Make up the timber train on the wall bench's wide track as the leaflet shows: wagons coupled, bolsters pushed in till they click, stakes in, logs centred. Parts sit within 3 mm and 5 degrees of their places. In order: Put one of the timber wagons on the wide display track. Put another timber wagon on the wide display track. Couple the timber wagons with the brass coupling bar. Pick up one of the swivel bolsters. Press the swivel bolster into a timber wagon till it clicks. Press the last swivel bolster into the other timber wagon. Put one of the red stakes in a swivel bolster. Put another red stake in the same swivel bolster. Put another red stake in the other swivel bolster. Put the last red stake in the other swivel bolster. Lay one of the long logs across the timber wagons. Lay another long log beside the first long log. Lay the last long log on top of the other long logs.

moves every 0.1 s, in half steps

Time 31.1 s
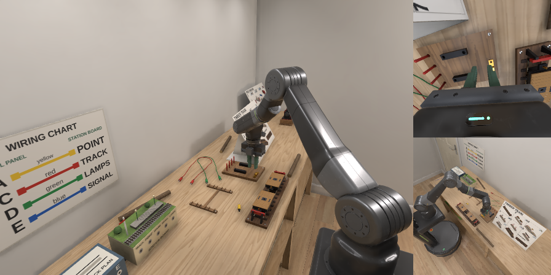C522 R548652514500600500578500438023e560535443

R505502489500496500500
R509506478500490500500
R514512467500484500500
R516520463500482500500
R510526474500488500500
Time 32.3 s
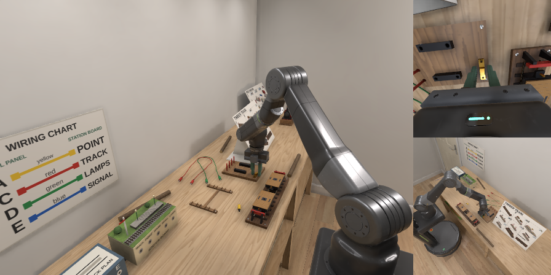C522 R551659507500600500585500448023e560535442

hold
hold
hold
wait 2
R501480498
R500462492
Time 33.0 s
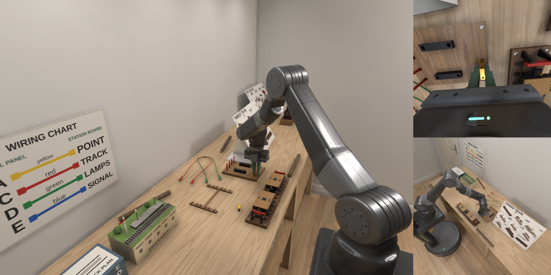C522 R551656507500600500585500448011e560534442

R506448462
R509444430
R513452405
R514464395500498500500
R515472392
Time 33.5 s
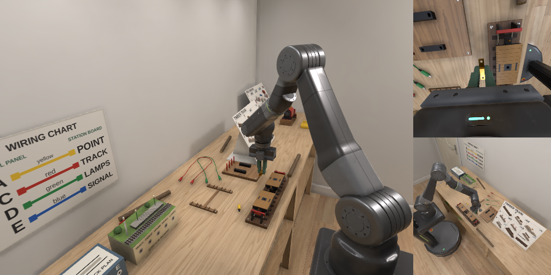C522 R554644485500600501586500449011e564518426

R515474392
R514484393
R514496402
R509514436
R504526472
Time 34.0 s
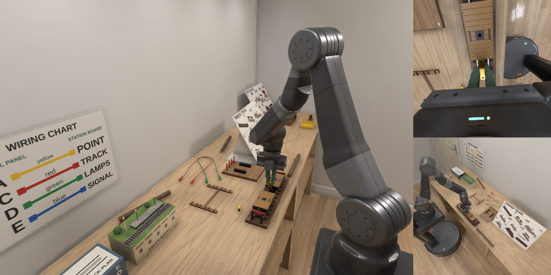C522 R557644463500600500586500449011e567508411

R500522494
hold
R501498498
hold
hold
hold
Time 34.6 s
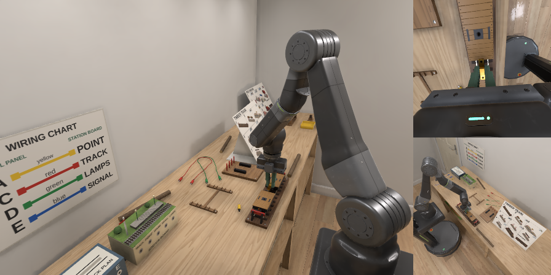C522 R557646462500600500586500449011e566510413

R501504498500498500500
R501510498
R501510498
R500510500
R501510498
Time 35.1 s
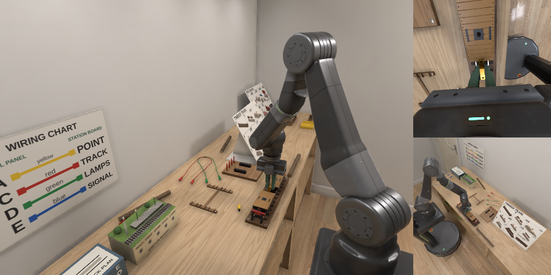C522 R557649463500600500586500449011e565511415

R501512498
hold
R501502498
hold
hold
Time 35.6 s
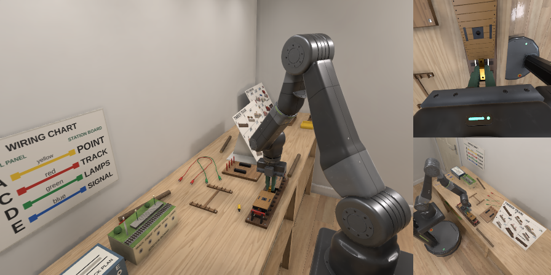C522 R557650463500600500586500449011e564512416

hold
hold
hold
hold
hold
R499500497500500500511
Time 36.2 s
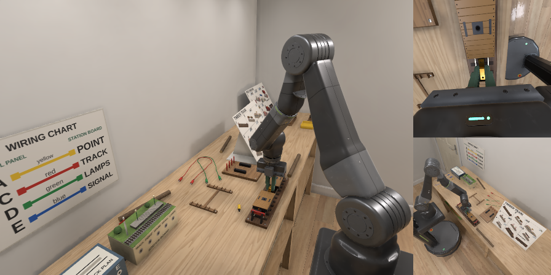C522 R557650463500600500586500449011e564512416

hold
R501498498
hold
hold
hold
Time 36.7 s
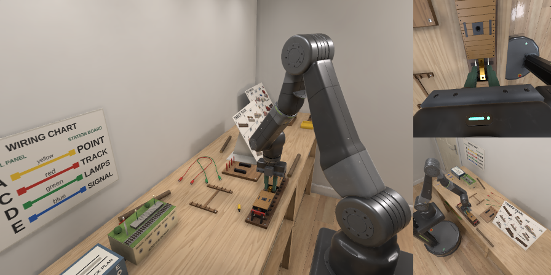C522 R557650463500600500586500449022e564512416

R501494498
R501478498
R498464508500500500540
R489460541500500500540
R483464574500500500534
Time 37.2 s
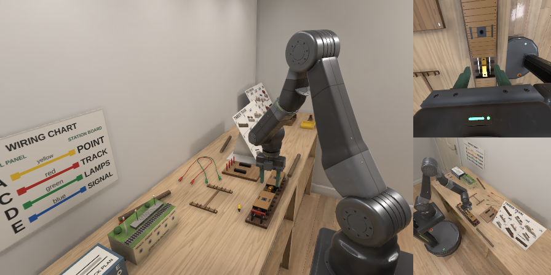C522 R556644466500600500586500449062e566510414

R479482596
R476496604
R473504607
R473506607
R476508606
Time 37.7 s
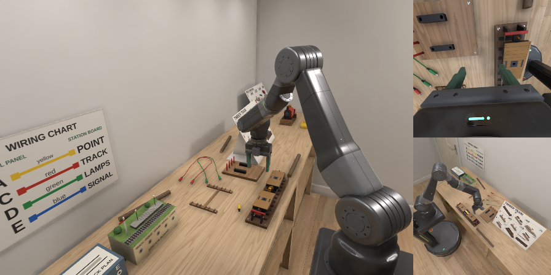C522 R549642495500600499586499449077e562521429

R476506606
R476506606
R476510604
R477518600
R480526586
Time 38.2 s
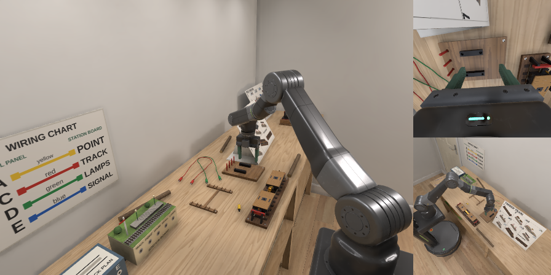C522 R543646524500600499586499449077e558540446

R487534550
R495530517
R500514500
R501502498
hold
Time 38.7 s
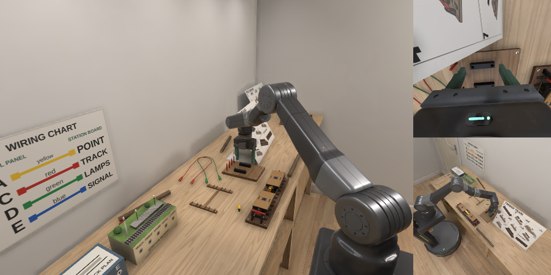C522 R541652531500600500586500449077e556549451

hold
R501512496502502501500
R503526497
R503530497
R501524498
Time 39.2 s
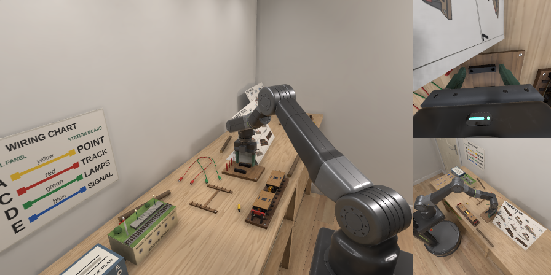C522 R541657531500600500586500449077e556551452

R501514496
hold
hold
R501496498500500500460
R501496498500500500460
R501498498500500500460
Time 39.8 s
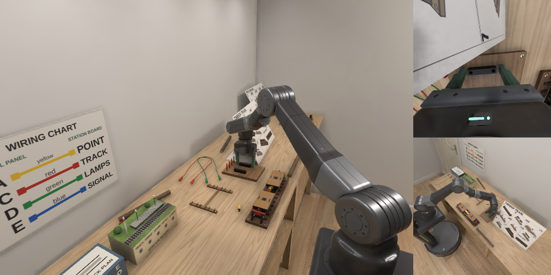C522 R541659531500600500586500449069e556552453

R501498498500500500460
R501498498500500500490
R501498498500500500490
R501498496502500501490
hold
R499498497500500500500
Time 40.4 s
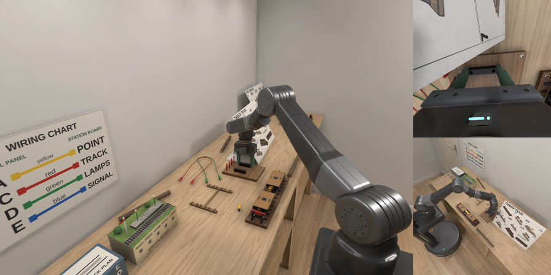C522 R541659531500600501586501449063e556551453

hold
hold
hold
hold
R501480496
R504462493
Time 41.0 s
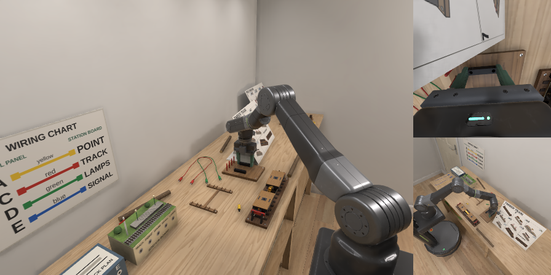C522 R541656531500600500586500449063e556551452

R519448466
R532446437
R543452415
R549466404
R551472403
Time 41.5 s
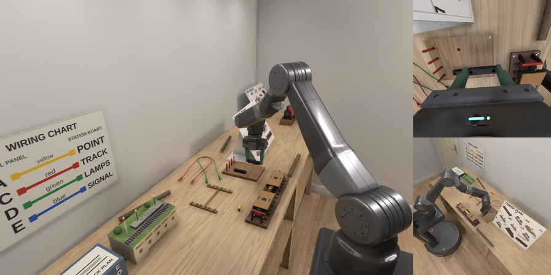C522 R551645512500600501586501449063e562531440

R551472403
R552474401
R550476400
R549484404
R546498412
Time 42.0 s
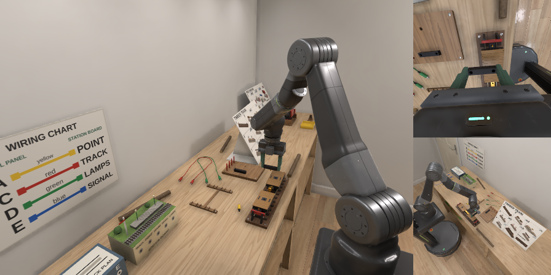C522 R565640486500600501586501449063e570514423

R530516442
R512526474
R502520494
hold
hold
hold
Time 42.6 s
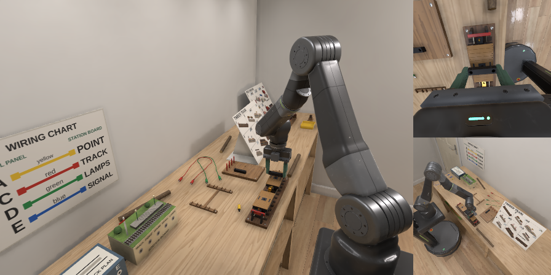C522 R568644481500600500586500449063e571513422

R501502498
R501508498
R499508496
R499506496
R499506496
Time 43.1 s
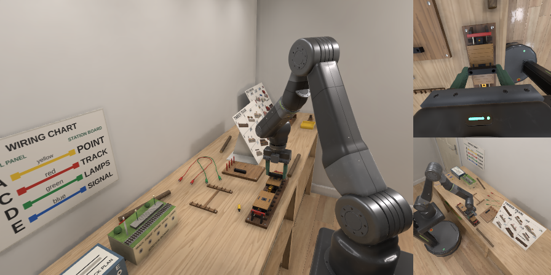C522 R568646480500600500586500449063e571514423

R499502496
hold
hold
R499504496
R499508496
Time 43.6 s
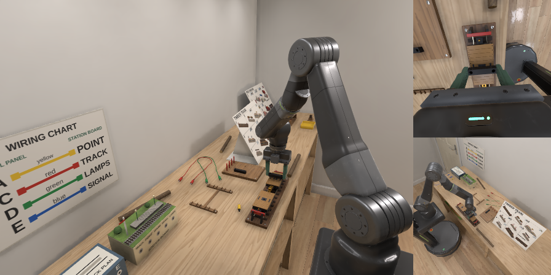C522 R568646480500600501586500449063e571514423

R501512498
R501514498
R501516498
R501516498
R501512498
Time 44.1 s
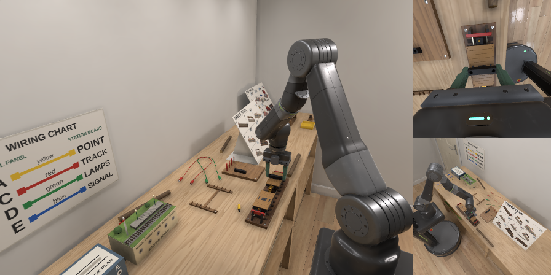C522 R568647480500600501586500449063e570515424

hold
R501508498
R501504498
R501500498
R499498497
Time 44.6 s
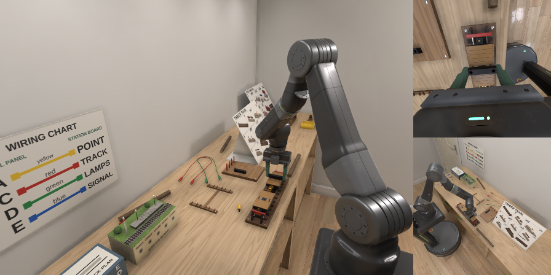C522 R568647481500600500586500449063e571515424

R499496497
hold
hold
hold
hold
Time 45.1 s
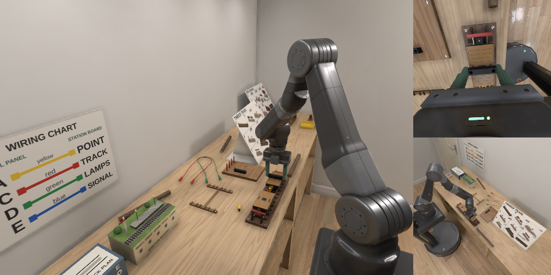C522 R568647481500600500586500449063e570515424

R501496496
hold
hold
hold
hold
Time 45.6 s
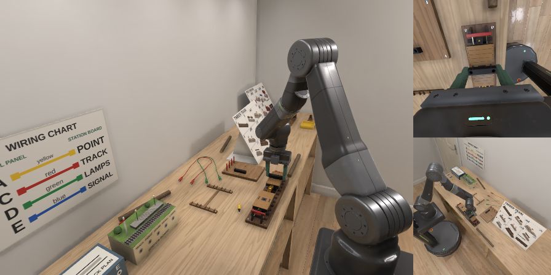C522 R568647480500600500586500449063e571515424

R500500500
R502500501500500500512
hold
hold
hold
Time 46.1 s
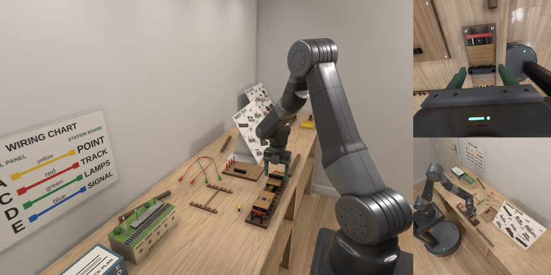C522 R568647481500600500586500449075e571515424

R499500497
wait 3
R501482498
R500466500500498500460
R491460508500488500460
R480464517500474500460
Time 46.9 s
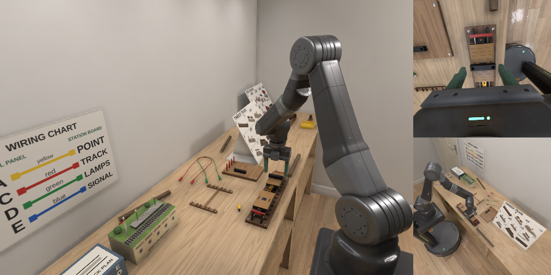C522 R567642482500600500588500452075e571513421

R472478523500466500500
R471490527500464500471
R470498528500462500500
R470502528500462500500
R471504527500462500500
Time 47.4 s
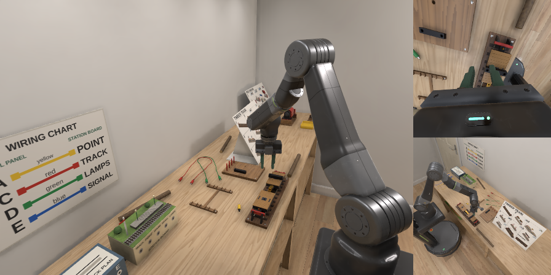C522 R559639489500600500599500485027e568516424

R471504527500462500500
R471504527502464501500
R471506527502464501500
R470504528500462500500
R471504527500462500500
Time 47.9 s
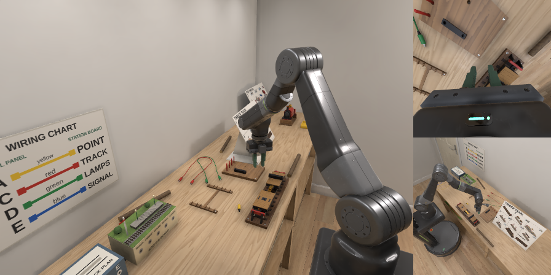C522 R551641498500600500598500520027e563521429

R471504527500462500500
R471504527500462500500
R471504527502462501500
R471506527502464501500
R471504527500464500500
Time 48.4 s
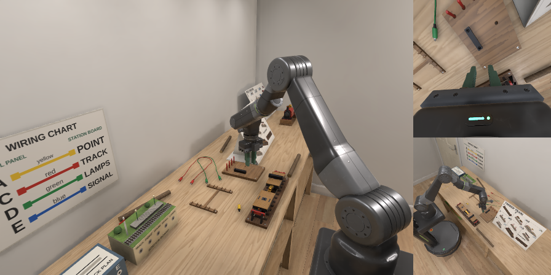C522 R543643506500600500584500554027e558527434

R471506527500462500500
R470508528502462501500
R471510527500462500500
R473516527500464500500
R475522526502468501500
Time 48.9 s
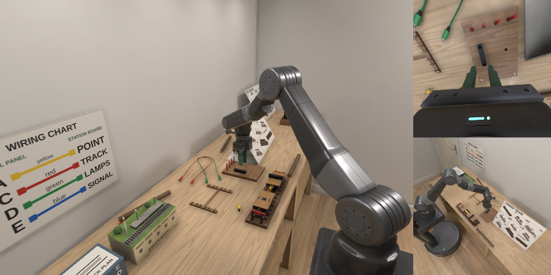C522 R535646514501600500560500580027e554535440

R483528514502478501500
R492530504500490500500
R500518500500496500500
R500506500
R501498498
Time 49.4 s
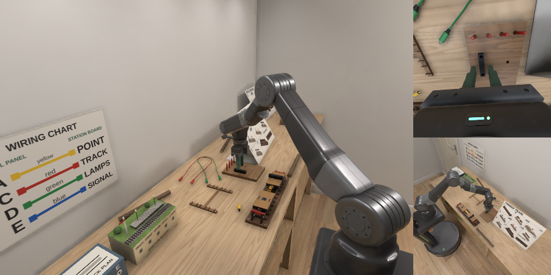C522 R532652516501600500551500586027e551540443

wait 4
R501496498
hold
hold
hold
R501512496
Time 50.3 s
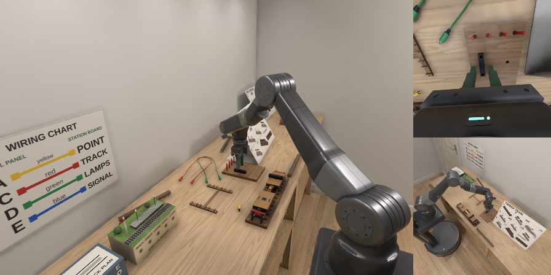C522 R532652516501600500551500586027e551540443

R501526496
R501532498
R501526498
R501514496
hold
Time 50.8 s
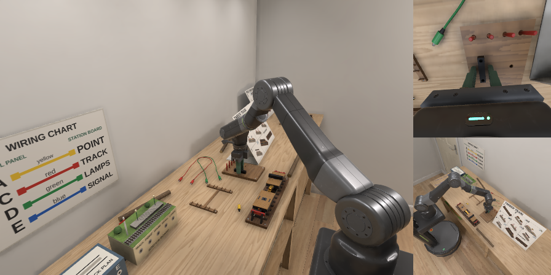C522 R532659516501600500551500586027e550543445

hold
R501498498500500500473
hold
hold
hold
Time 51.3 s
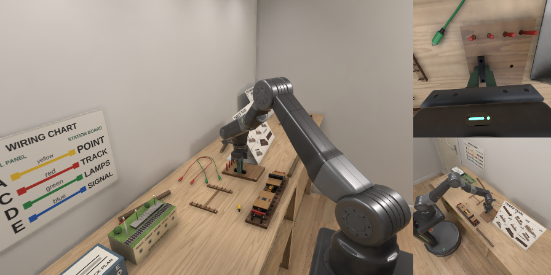C522 R532659516501600500551500586013e550543445

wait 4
R501482498
R502468494
R506454468
R513452439
R517456417
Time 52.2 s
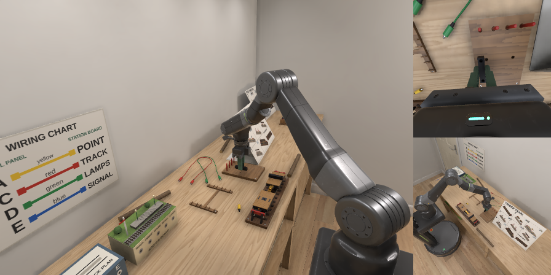C522 R534650510500600500551499586013e552534439

R519468403
R519476399
R521480400
R521480400
R521480400
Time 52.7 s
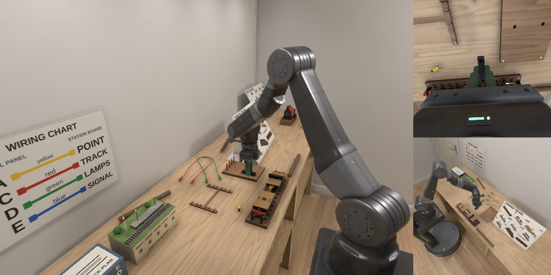C522 R539644483500600500551499586013e557518422

R519482399
R519482399
R521482400
R521484400
R519494403
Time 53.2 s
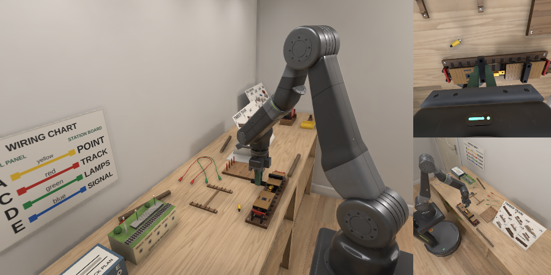C522 R544639456501600500551499586013e562506404

R518506414
R511520445
R505526478
R501518496
hold
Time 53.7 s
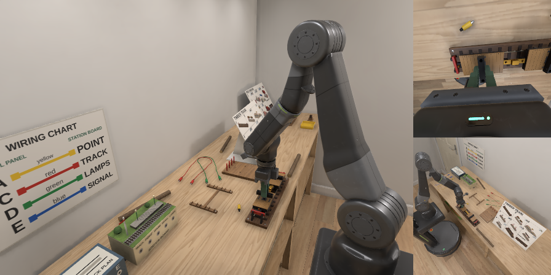C522 R547644444501600500551500586013e562505400

hold
hold
R500504500
R499508502
R500510500
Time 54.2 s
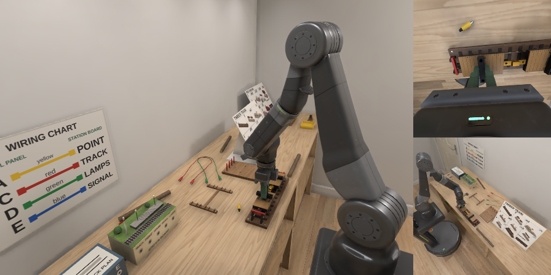C522 R547645444501600500551500586013e561506401

R501508498
R501510498
R501514498
R501516498
R499518497
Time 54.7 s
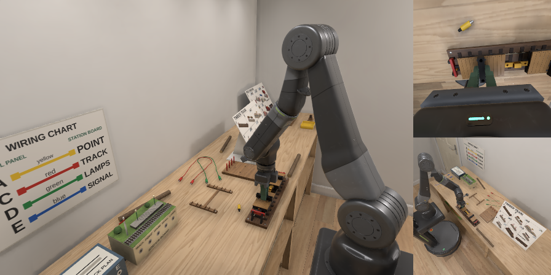C522 R547648444500600500551500586013e560507403

R499514497
R501510498
R501506498
R501502498
R501498498
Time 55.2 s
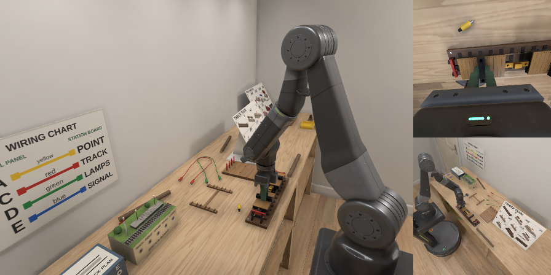C522 R546648444501600500551500586013e559507403

R501496498
R501494498
hold
hold
hold
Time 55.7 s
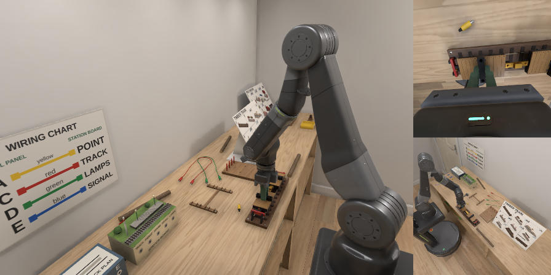C522 R546647444501600500551500586013e560507402

R501500498
R501502498500500500512
hold
hold
hold
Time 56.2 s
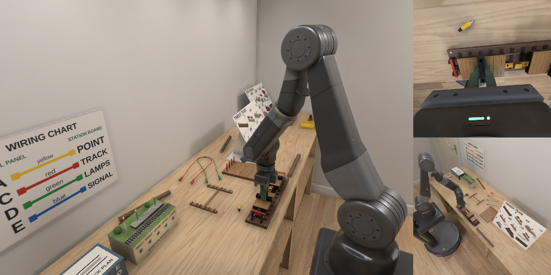C522 R546648444501600500551500586023e559507403

hold
hold
R500498500
R501486498
R499470502502500501497
R492458525
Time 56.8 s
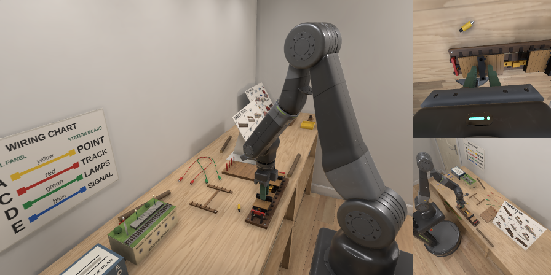C522 R546644444500600500551499586025e561505400

R483454549
R471468573
R465486587
R464496596
R464498596
